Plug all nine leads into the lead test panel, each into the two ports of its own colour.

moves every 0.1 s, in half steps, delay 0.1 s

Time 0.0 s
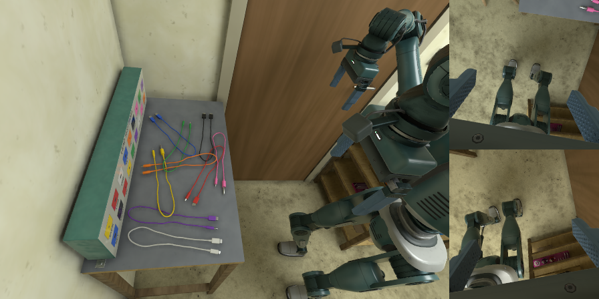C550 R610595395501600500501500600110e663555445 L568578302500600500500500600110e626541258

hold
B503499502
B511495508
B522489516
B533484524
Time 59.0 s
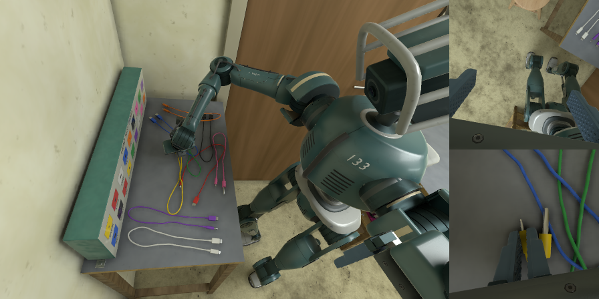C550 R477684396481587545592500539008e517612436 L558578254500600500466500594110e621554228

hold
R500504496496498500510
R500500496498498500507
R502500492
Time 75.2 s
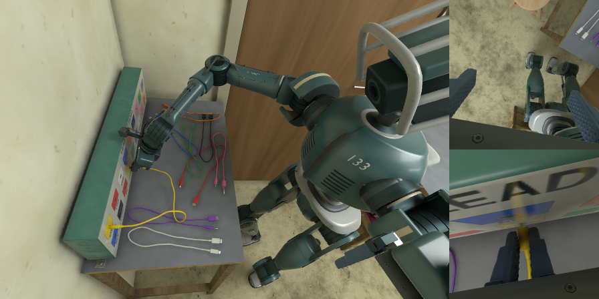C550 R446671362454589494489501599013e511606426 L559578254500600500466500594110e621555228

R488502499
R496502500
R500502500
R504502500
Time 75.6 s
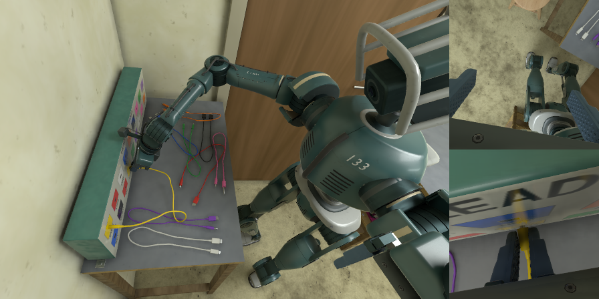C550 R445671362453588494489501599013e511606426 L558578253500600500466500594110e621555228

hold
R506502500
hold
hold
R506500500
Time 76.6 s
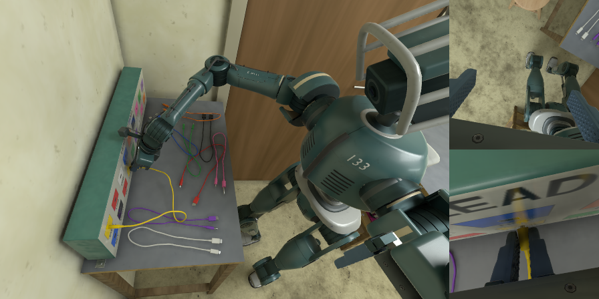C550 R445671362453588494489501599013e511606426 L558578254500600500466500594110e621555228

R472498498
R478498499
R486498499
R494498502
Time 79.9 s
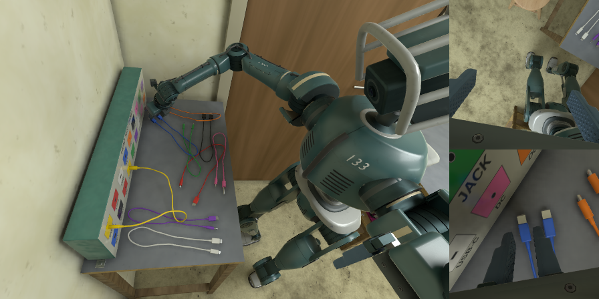C550 R449676435463588531565501576023e531605454 L558578253500600500466500594110e621554228

hold
R496512502500498500500
R492524504500496500500
R492534504e489504489
R496532502
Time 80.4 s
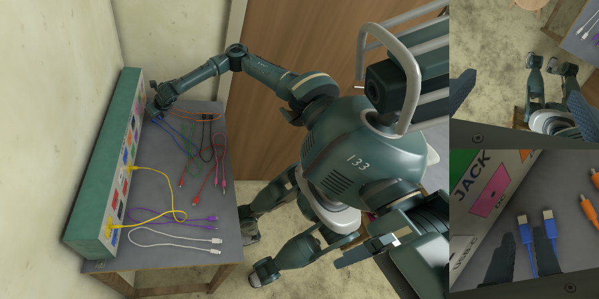C550 R448678435463588530564501577023e530606454 L558578253500600500466500594110e621554228

R498526500
R500520500
R500510500
hold
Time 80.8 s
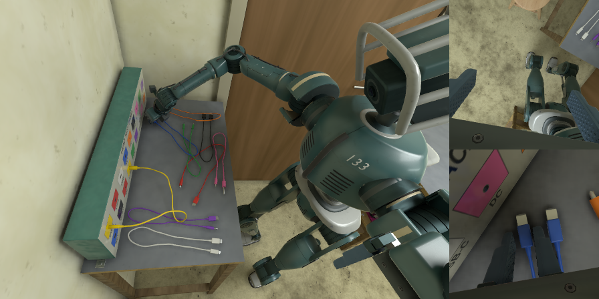C550 R447684436463588530564501577022e528607452 L558578253500600500466500594110e621554228

hold
R500504500500498500478
hold
R502504502500500498500
R502504502
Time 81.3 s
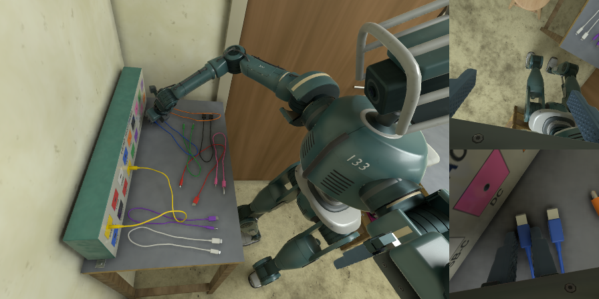C550 R447684435462588530563501577014e529607452 L558578253500600500466500594110e621554228

hold
hold
R500478498
R503454488
R506432456
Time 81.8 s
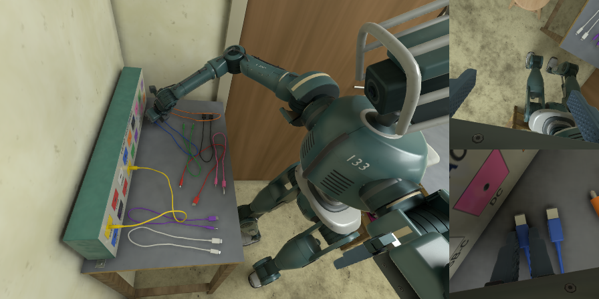C550 R447683435463588530564501577013e529607452 L558578253500600500466500594110e621555228

R512430425500498500500
R516436399500490502500
R518448387500480500500e477480479
R521456381502466500500
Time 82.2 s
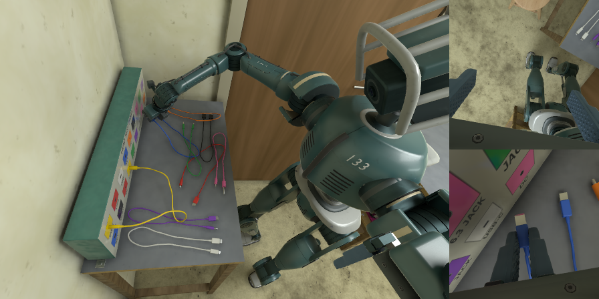C550 R450669422461588528561501579013e527604451 L558578253500600500466500594110e621554228

R519460379502454500500
R521464377500446500500
R521462377498442500500
R519464375500444502500e476482467
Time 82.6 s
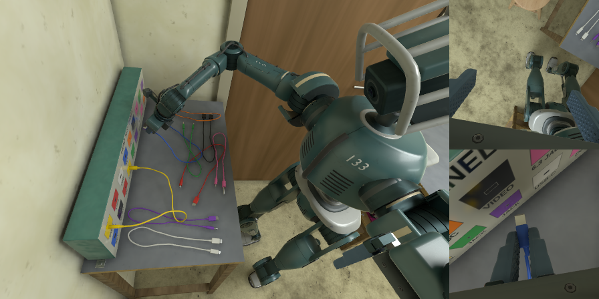C550 R454660397454587517535500594013e523601446 L558578253500600500466500594110e621555228

R515466377500448502500
R504474386500458500500
R491484403498470500500
R474498436498484500500
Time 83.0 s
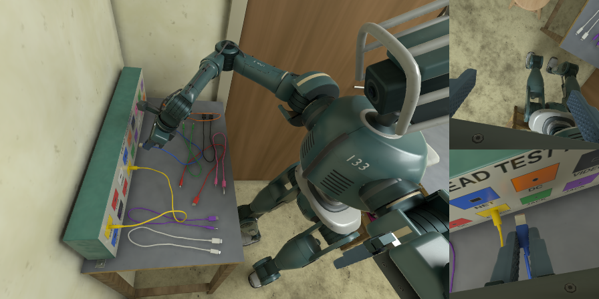C550 R457653372451587499499500600013e517598438 L558578253500600500466500594110e621555228

R466510466500494500500
R475510489500498500500
hold
hold
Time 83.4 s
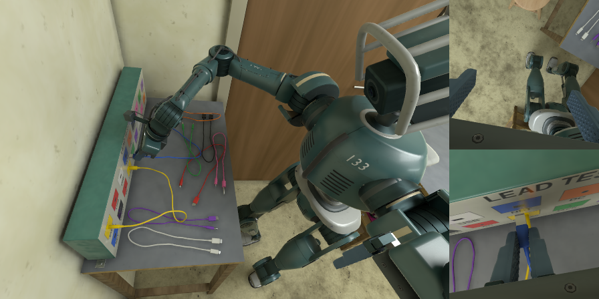C550 R451654362451587495491500600013e513599430 L558578253500600500466500594110e621555228

hold
R496500500
R492500500500498500500
R488500499
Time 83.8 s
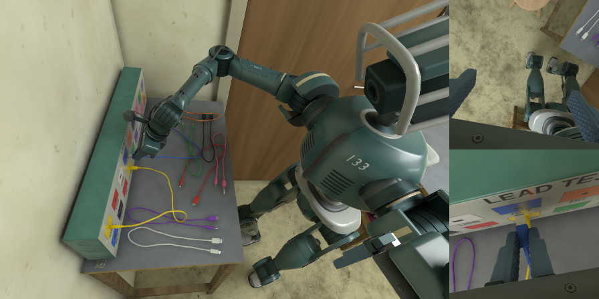C550 R451654363451587495491501600013e513599431 L558578253500600500466500594110e621555228

R484500499
R484500499
R482500499
R482500497
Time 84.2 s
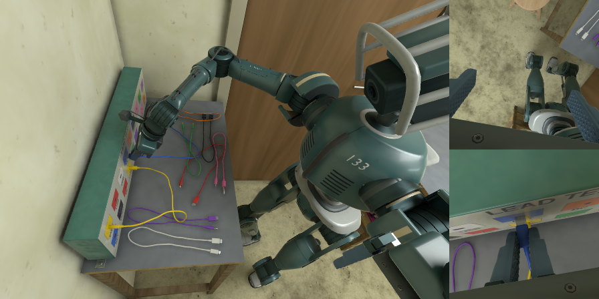C550 R448654362451587494490501599013e513599429 L558578253500600500466500594110e621555228

R478500497
R476500497
R474500499
R478500499e496496492
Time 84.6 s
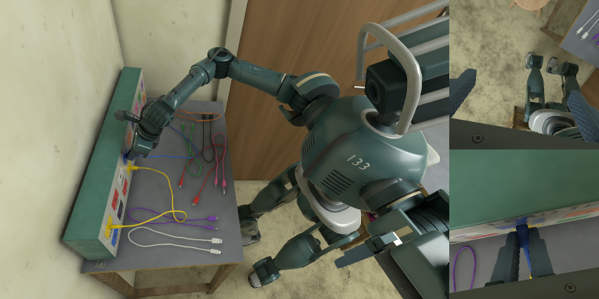C550 R446654362452588495490501600013e512599427 L558578254500600500466500594110e621555228

Re498494496
R484500499
R492500500
R496500500
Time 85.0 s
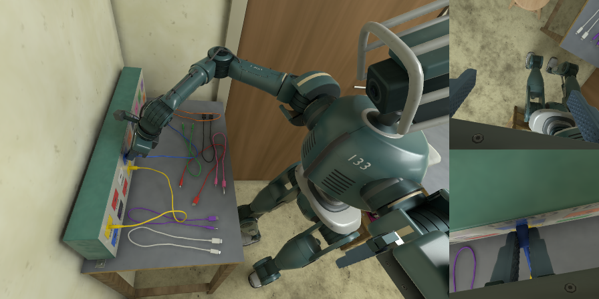C550 R446654362452588495491501600013e512599427 L559578254500600500466500594110e621554228

R500500500
hold
hold
R500500500500500502510
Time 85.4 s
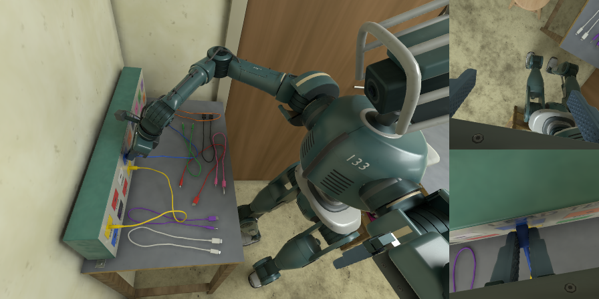C550 R446654362451587495490501600013e512599428 L558578253500600500466500594110e621554228

hold
hold
hold
R504496500
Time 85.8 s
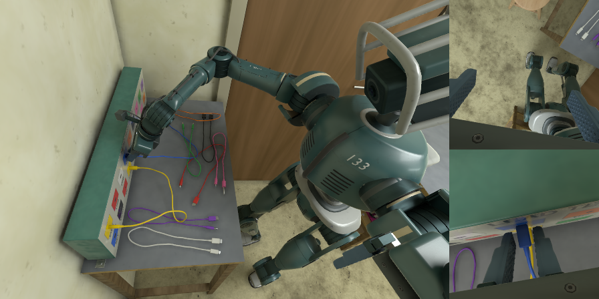C550 R446654362450587495490501600023e512599428 L558578253500600500466500594110e621554228

R518476501
R534458506498502500497
R552462529498508500500
R565484558500520500500
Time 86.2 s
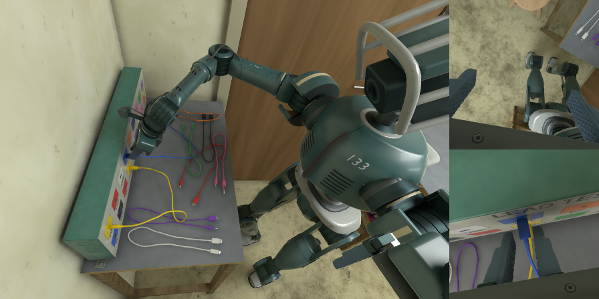C550 R449649362450587494491501600020e513597431 L558578253500600500466500594110e621554228

R567510588500542498500e535496558
R562528606500564498500
R558536609500578498500
R554536603500584498500
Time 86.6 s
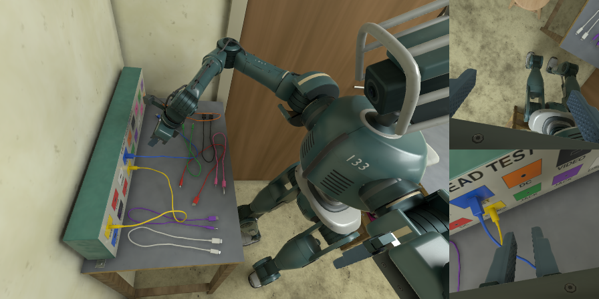C550 R463650378451587507518502598020e520597442 L558578253500600500466500594110e621555228

R551534597500588498500
R551532593500588500500e515510519
R551532593500586500500e519508523
R553532593500586498500e523510525
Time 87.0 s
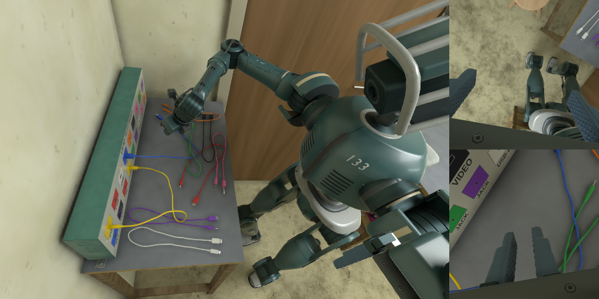C550 R474657399465588533571501570020e524600447 L558578253500600500466500594110e621555228

R557536599500584498500e532512534
R560540602500578500500
R557546595500562500500
R546550579500542500500
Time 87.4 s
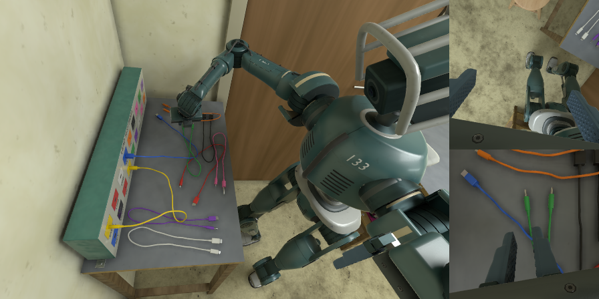C550 R486664419491588547598501518020e531602455 L558578253500600500466500594110e621554228

R529550552500522500500
R515546527
R504528508
hold
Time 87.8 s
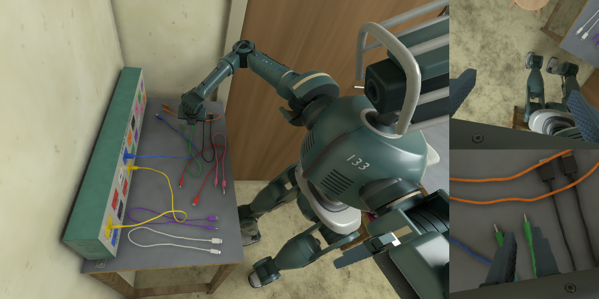C550 R492674431500588547600501498020e537604460 L558578253500600500466500594110e621554228

R500500498
hold
R500502500
R500512504500502500500
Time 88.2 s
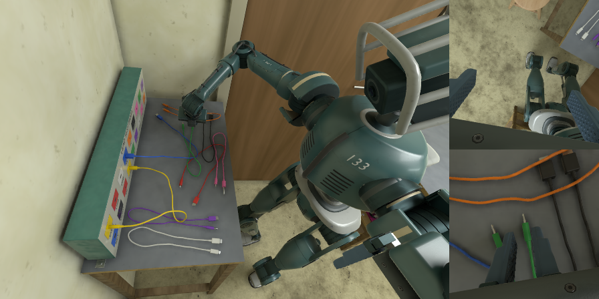C550 R493676431500588548600501498020e537605460 L558578253500600500466500594110e621554228

R502524506
R502532506
R502532504
R500526502498500500500
